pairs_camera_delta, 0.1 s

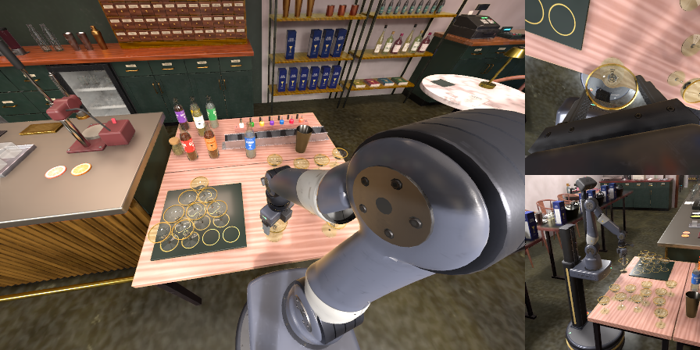R 47 165 627, 0 67 74, 71 -53 47, 82. Base. Head -7 48. Camera 777, 0 -67 -74

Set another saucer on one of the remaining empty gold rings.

position x=-49 y=-14 z=-9 rotation rx=+0.0 ry=+0.3 rz=+1.1 grip=-2 | base forward=+0 left=+0 turn_left=+0.0
